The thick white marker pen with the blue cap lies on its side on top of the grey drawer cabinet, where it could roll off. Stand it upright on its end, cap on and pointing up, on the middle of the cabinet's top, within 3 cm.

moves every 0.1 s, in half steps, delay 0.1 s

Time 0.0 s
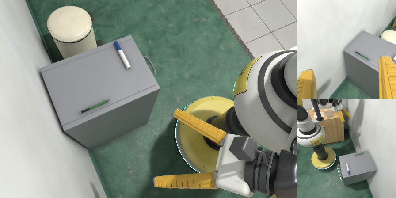C569 R520609262428564528530491595111e603487287

hold
R500506500e500506500
R500520500e500520500
R500536500e500536500
R500546500e497544497
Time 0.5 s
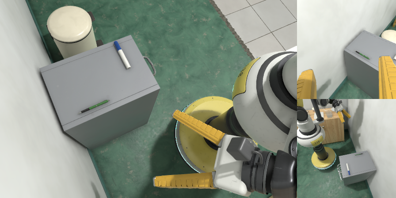C569 R520612262428564528530491595111e603489287

R500500500e506504508
Re501480502
hold
hold
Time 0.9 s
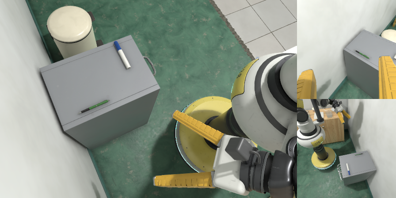C569 R520612262428564528530491595111e604491288

hold
R501500504500500500496
R497506512497502497500
R492512523493504494492
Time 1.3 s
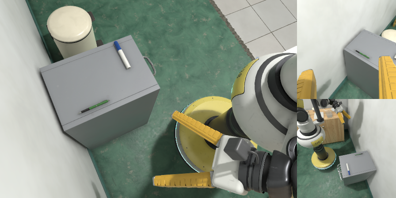C569 R520613262429564528530491595111e603491287

R500500502500500500500
hold
R503496488
hold
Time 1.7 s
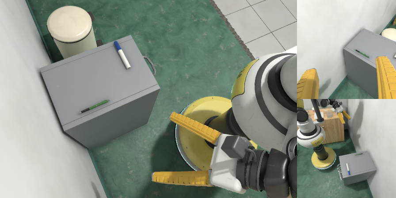C569 R520613263429565528530491595103e603491287

hold
R502500500500500500497
R499498512499502498500
R498494526495504495496
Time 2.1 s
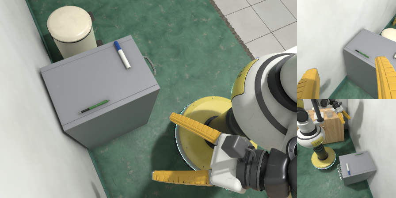C569 R520613263429565528530491595100e603491287

R494498550490508489500
R488504573485510486496
R479516592480514481500
R476526595480514481497
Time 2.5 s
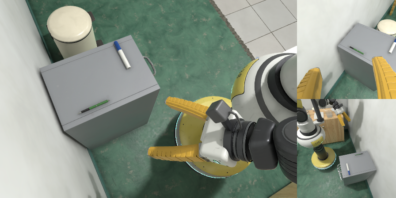C569 R518614275437573526535497593093e607489296

R472534596482516481500
R472536596482514481496
R470538596482514481500
R469538600484514482496
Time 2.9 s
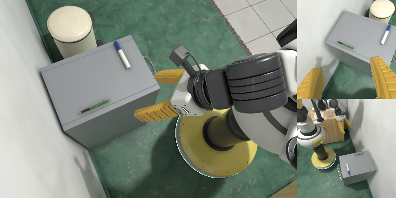C569 R512621296451585520545504589087e605488302

R468540595486514482500
R469542593486514482496
R469542593484514482500
R469544593484514482497
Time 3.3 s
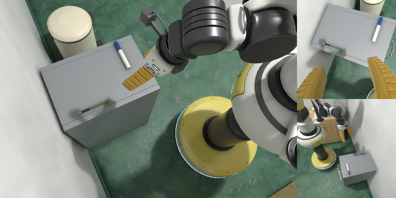C569 R505629316465593513554508584080e593491306

R469546593484514482500
R467548593484514480496
R468548589484514480500
R468548589484514482496
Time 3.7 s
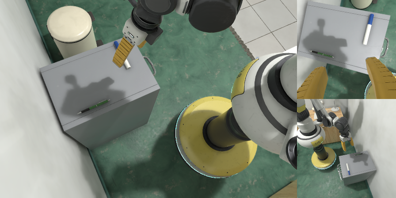C569 R498639336479598504563511577074e577498316

R470550589484514482500
R470554587484514480496
R469556585483516477500
R472558582481516477500
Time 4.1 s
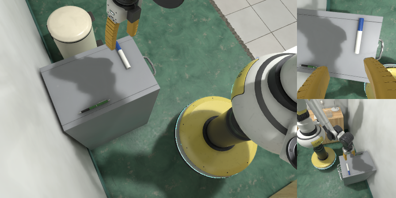C569 R492650354493599492573510568067e563510330

R475560576479516478500
R479564567479518478500
R483564553479518476500
R488564540479518476500
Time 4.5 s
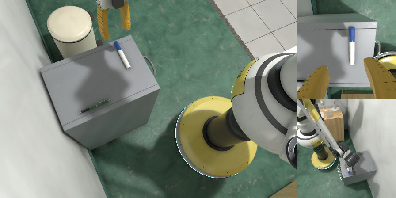C569 R487663370508597476582507557067e551530345

R494560525481516479500
R497554512482514481500
R502540500487510486500
R502524499492506492500
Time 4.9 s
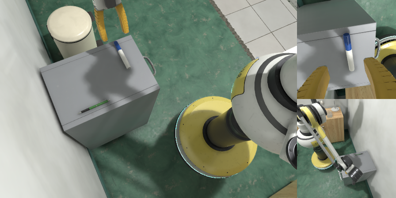C569 R485676374519590461588501547067e544552354

R503510497
R500504498
hold
hold
R502508499500500498489
